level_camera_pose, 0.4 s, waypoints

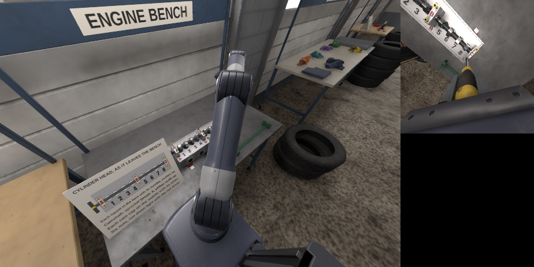R 172 453 681, 0 100 0, -19 0 98, 34. Base. Head -40 48. Camera 778, 0 74 67, 100 0 0
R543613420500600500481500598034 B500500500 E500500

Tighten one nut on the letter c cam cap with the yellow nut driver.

R543613420500600499570500571000 E501500
